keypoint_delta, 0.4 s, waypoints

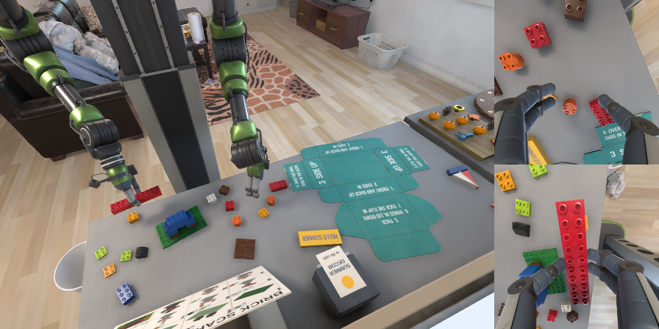R -410 618 452, -1 100 0, -47 0 88, 26, tips 0 -22 145, 12 21 146, -12 21 146. L -6 664 521, -1 100 -1, 32 1 95, 63, tips 0 41 145, 12 -39 146, -12 -39 147. Base. Camera 735, -5 73 68, 100 6 0

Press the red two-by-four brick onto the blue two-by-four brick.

R500500500493500513507500487t500515495i500488497m500489496 L579522540453499506554500495t500500500i500500500m500500500 B500500500
